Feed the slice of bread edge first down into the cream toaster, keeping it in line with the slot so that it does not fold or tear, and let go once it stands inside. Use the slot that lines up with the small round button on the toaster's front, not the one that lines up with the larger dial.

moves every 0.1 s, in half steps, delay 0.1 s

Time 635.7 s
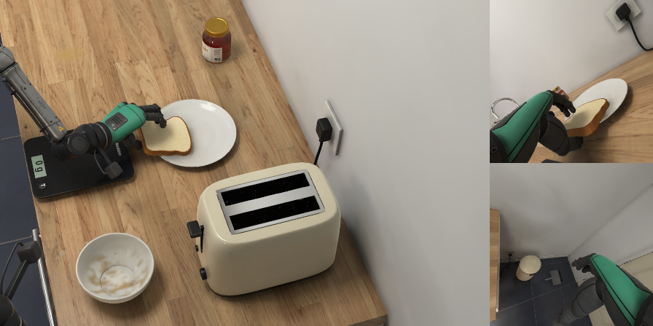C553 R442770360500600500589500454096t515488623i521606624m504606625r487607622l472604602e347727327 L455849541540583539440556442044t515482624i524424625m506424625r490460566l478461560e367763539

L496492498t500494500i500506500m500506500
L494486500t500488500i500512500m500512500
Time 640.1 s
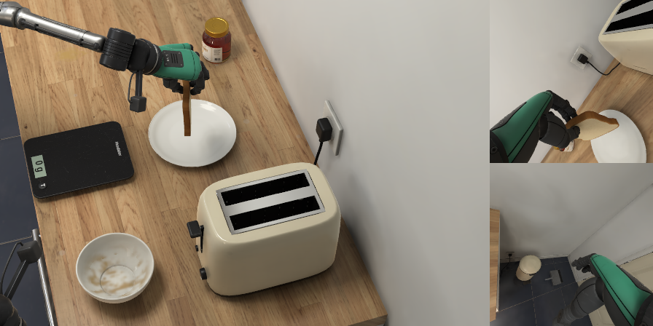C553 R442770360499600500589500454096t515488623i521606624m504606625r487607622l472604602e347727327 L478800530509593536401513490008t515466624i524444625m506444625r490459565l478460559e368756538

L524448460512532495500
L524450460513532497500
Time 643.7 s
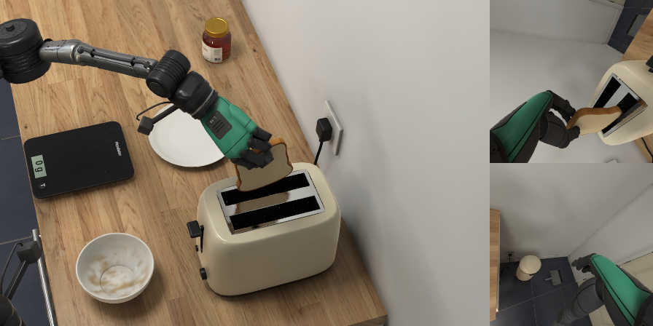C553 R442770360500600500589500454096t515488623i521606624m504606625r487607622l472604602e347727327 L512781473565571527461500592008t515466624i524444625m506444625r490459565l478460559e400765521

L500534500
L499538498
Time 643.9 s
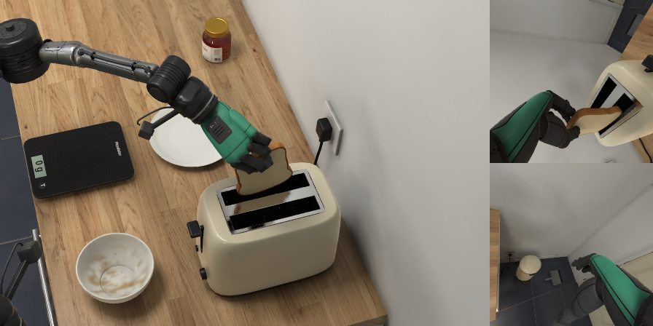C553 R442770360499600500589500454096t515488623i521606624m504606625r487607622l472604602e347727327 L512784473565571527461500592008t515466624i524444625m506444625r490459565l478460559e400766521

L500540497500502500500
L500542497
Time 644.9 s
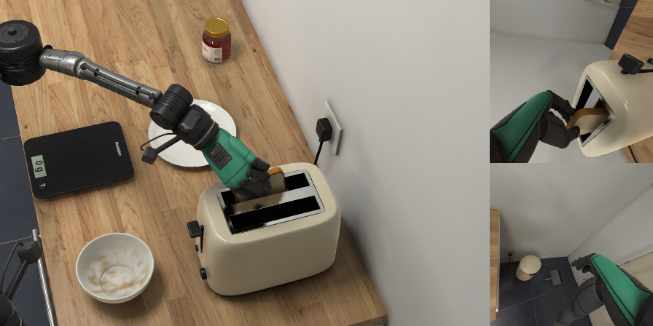C553 R442770360500600500589500454096t515488623i521606624m504606625r487607622l472604602e347727327 L512800472565571527462500593008t515466624i524444625m506444625r490459565l478460559e399768522

hold
hold
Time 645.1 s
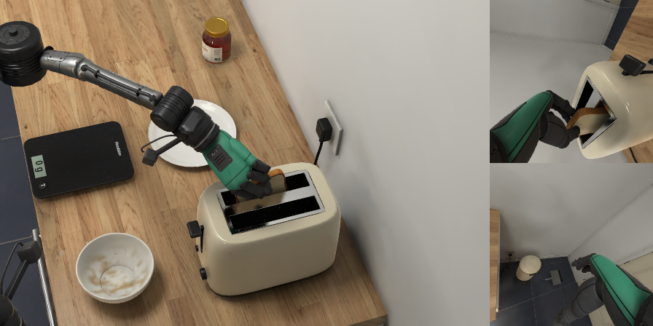C553 R442770360499600500589500454096t515488623i521606624m504606625r487607622l472604602e347727327 L512800471565571527462500593008t515466624i524444625m506444625r490459565l478460559e399768522

hold
hold
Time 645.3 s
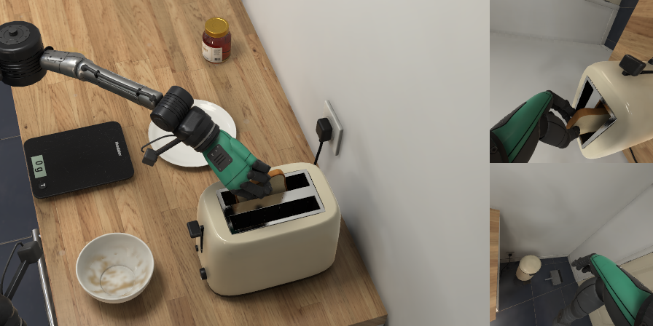C553 R442770360499600500589500454096t515488623i521606624m504606625r487607622l472604602e347727327 L512800471565571527462500593008t515466624i524444625m506444625r490459565l478460559e399768522

L498496501
hold
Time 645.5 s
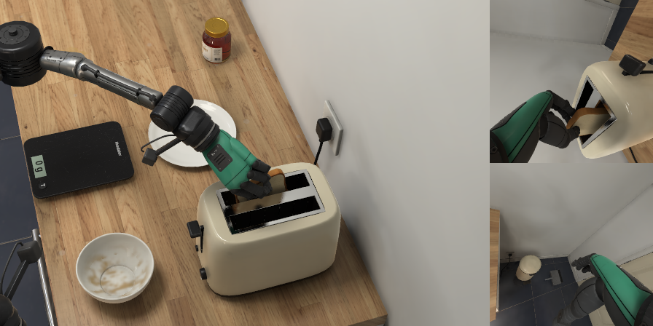C553 R442770360499600500589500454096t515488623i521606624m504606625r487607622l472604602e347727327 L512800471565571527462500593008t515466624i524444625m506444625r490459565l478460559e399768522

hold
hold
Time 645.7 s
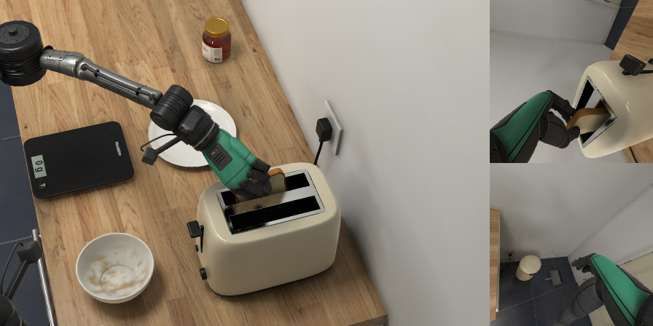C553 R442770360499600500589500454096t515488623i521606624m504606625r487607622l472604602e347727327 L512800471565571527462500593008t515466624i524444625m506444625r490459565l478460559e399768522

hold
Lt499500500i500499500m500499500
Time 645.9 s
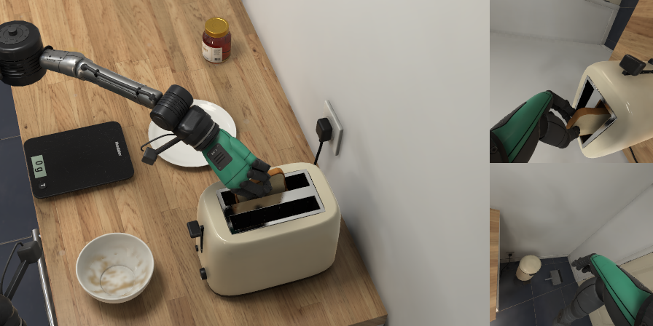C553 R442770360499600500589500454096t515488623i521606624m504606625r487607622l472604602e347727327 L512800471565571527462500593008t515466624i524444625m506444625r490459565l478460559e399768522

Lt499507501i501491502m501492502
Lt499518501i501479501m501479501r500500501
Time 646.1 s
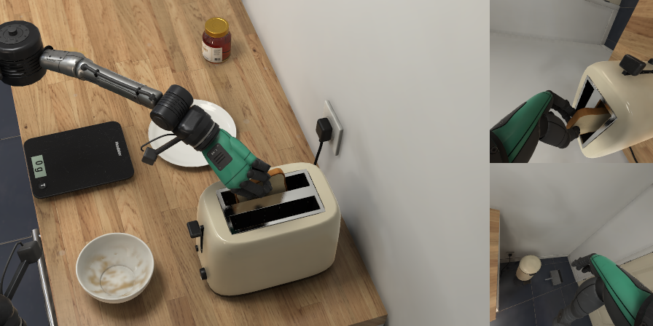C553 R442770360499600500589500454096t515488623i521606624m504606625r487607622l472604602e347727327 L512800471565571527462500593009t515467624i524443625m506443625r490459565l478460559e399768522

Lt500523500i500477500m500477500l501501501
Lt500518500i499480499m500480499
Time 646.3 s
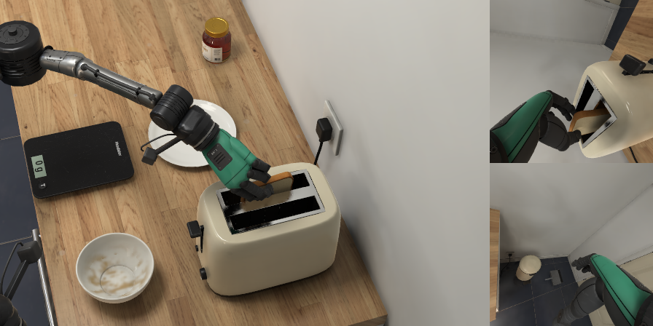C553 R442770360499600500589500454096t515488623i521606624m504606625r487607622l472604602e347727327 L512800471566571527462500593034t515478625i525430626m507429626r490459566l478460559e399768522

hold
hold
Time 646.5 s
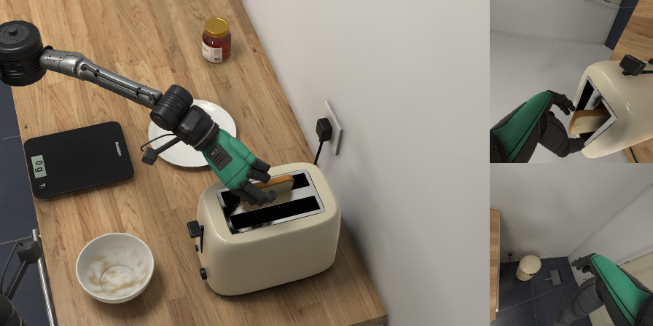C553 R442770360499600500589500454096t515488623i521606624m504606625r487607622l472604602e347727327 L512800471566571527462500593058t515490625i524417626m507417625r490459566l479461560e399768522

hold
hold
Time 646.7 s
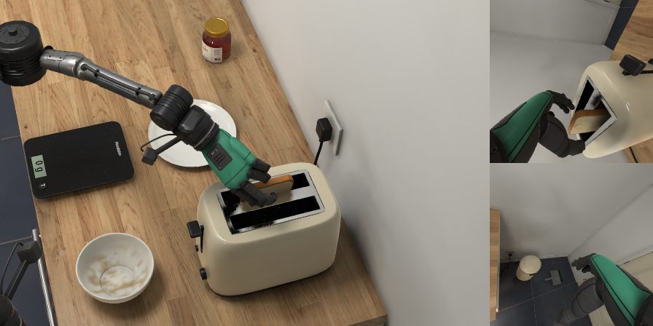C553 R442770360499600500589500454096t515488623i521606624m504606625r487607622l472604602e347727327 L512800471566571527462500593062t514492625i524415625m507414625r490459566l479461560e399768522

L500498500
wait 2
L500498500
L497492500
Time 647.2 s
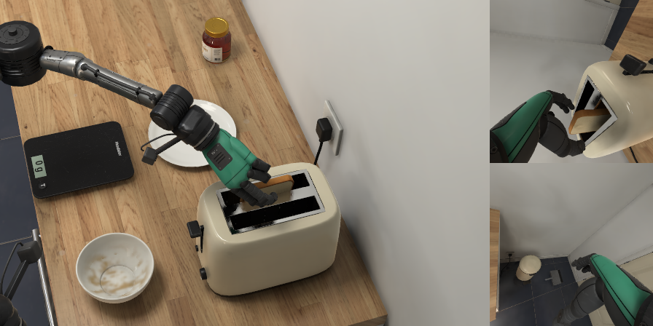C553 R442770360499600500589500454096t515488623i521606624m504606625r487607622l472604602e347727327 L512800471565571527462500593062t514492625i524415625m507414625r490459566l479461560e399768522

L493484498
L490472498
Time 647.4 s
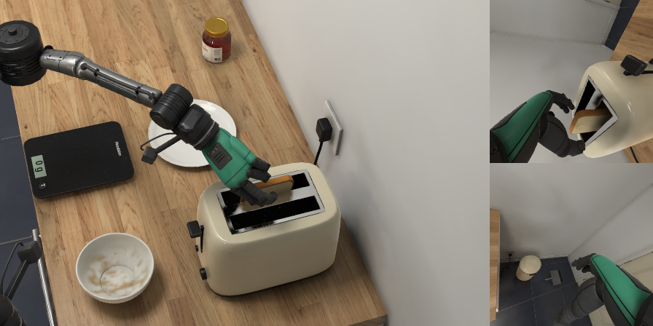C553 R442770360499600500589500454096t515488623i521606624m504606625r487607622l472604602e347727327 L512799471566571527462500593062t514492625i524415625m507414625r490459566l479461560e399768522

L486462496
L475456496
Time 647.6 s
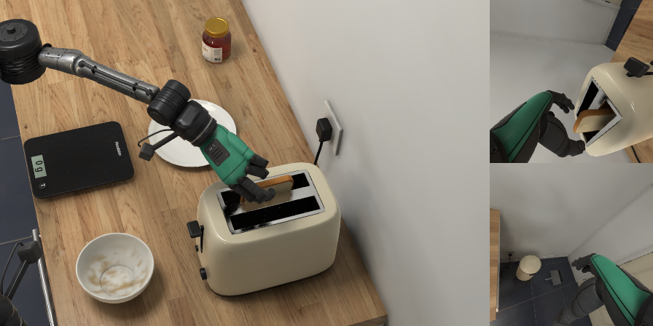C553 R442770360499600500589500454096t515488623i521606624m504606625r487607622l472604602e347727327 L511795471566571527462500593062t514492625i524415625m507414625r490459566l479461560e399767522

L462454496
L445456498
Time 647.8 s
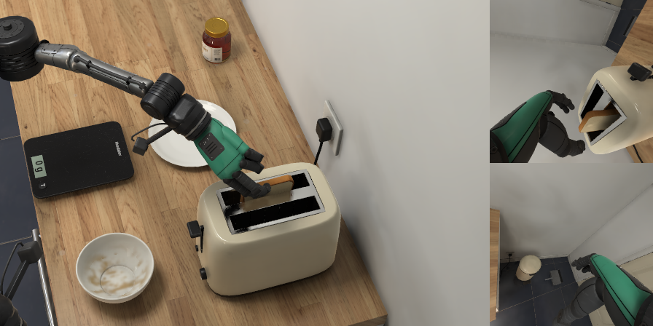C553 R442770360499600500589500454096t515488623i521606624m504606625r487607622l472604602e347727327 L508790470566571527462500593062t514492625i524415625m507414625r490459566l479461560e397766523

L432458498
L428460500
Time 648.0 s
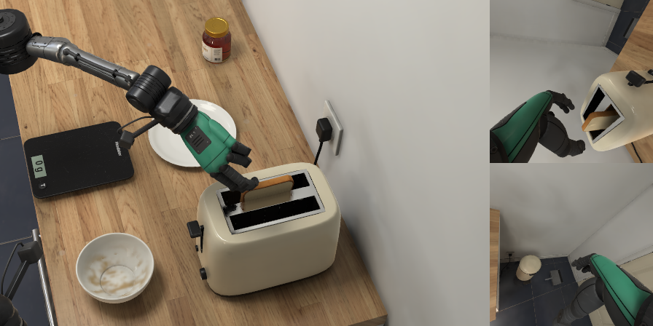C553 R442770360499600500589501454096t515488623i521606624m504606625r487607622l472604602e347727327 L501786470566571527462500593062t514492625i524415625m507414625r490459566l479461560e394765526

L432466498
L449474500
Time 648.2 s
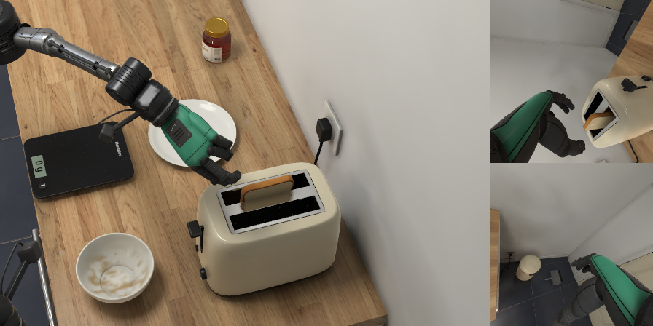C553 R442770360499600500589500454096t515488623i521606624m504606625r487607622l472604602e347727327 L493782470566570527462500593062t514492625i524415625m507414625r490459566l479461560e389762529

L469484501
L486494499
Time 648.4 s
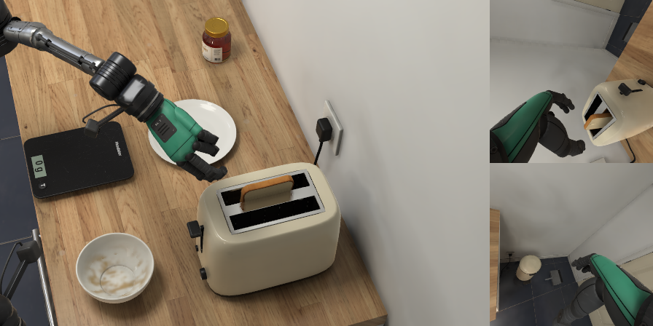C553 R442770360500600500589500454096t515488623i521606624m504606625r487607622l472604602e347727327 L488779470566570527462500593062t514492625i523415625m507414625r490459566l479461560e385761532

hold
hold
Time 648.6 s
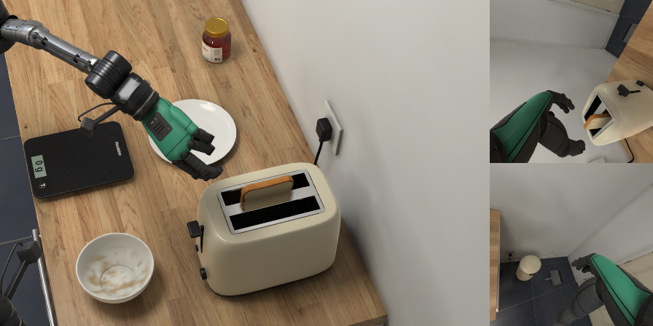C553 R442770360499600500589500454096t515488623i521606624m504606625r487607622l472604602e347727327 L487779470566571527462500593062t514492625i523415625m507414625r490459566l479461560e384760532

hold
L500498500
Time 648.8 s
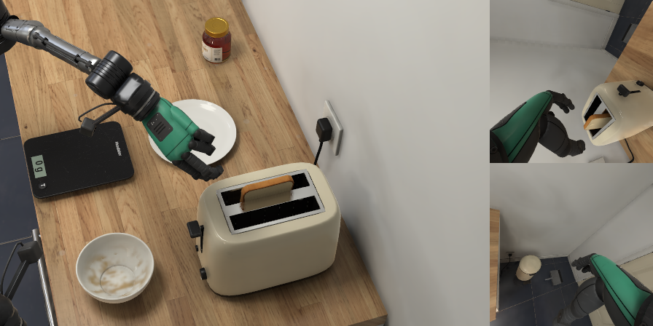C553 R442770360499600500589500454096t515488623i521606624m504606625r487607622l472604602e347727327 L487779470566571527462500593062t514492625i523415625m507414625r490459566l479461560e384760532

hold
hold
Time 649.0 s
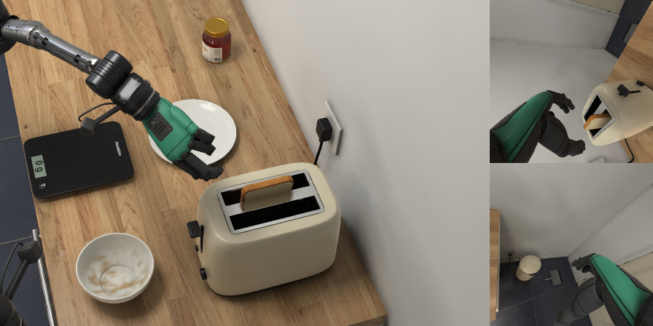C553 R442770360500600500589500454096t515488623i521606624m504606625r487607622l472604602e347727327 L487779470566571527462500593062t514492625i523415625m507414625r490459566l479461560e384760532

hold
hold
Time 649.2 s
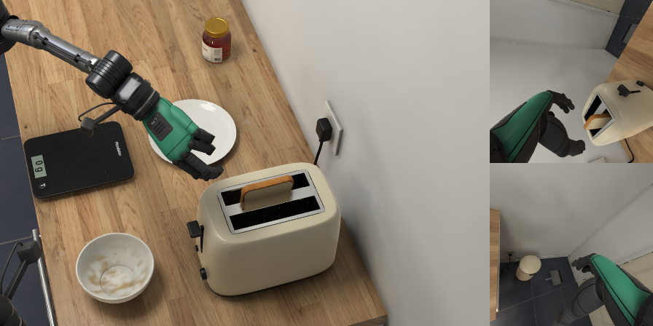C553 R442770360500600500589500454096t515488623i521606624m504606625r487607622l472604602e347727327 L487779470566571526462500593062t514492625i523415625m507414625r490459566l479461560e384760532

hold
hold
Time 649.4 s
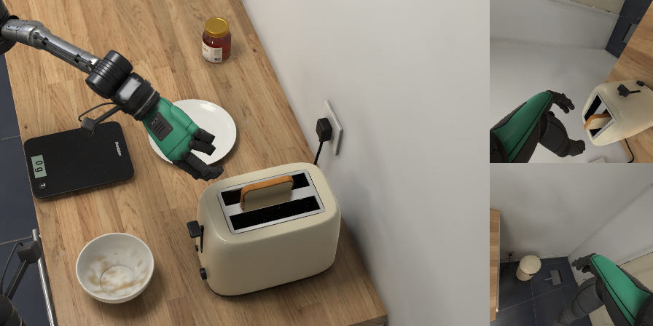C553 R442770360499600500589500454096t515488623i521606624m504606625r487607622l472604602e347727327 L488779470565571527462500593062t514492625i523415625m507414625r490459566l479461560e384760532

done
